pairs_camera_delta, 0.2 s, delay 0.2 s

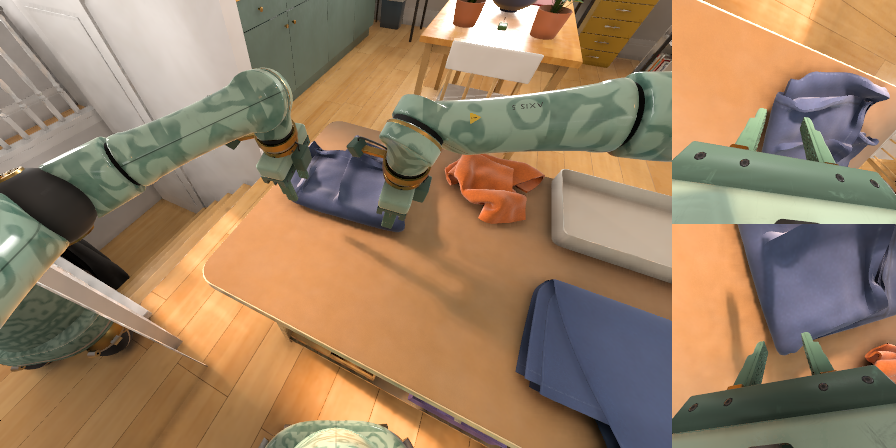R 109 -27 523, 4 42 91, 34 -86 39, 49. L -81 -84 563, 12 44 89, 34 -86 38, 48. Base. Head 0 53. Camera 462, 0 -61 -80

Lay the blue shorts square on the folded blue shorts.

R: position x=+1 y=+6 z=+10 | L: position x=+13 y=+11 z=+7 | base forward=+0 left=+0 turn_left=+0.0 | head pan=+0.0 tilt=-0.1
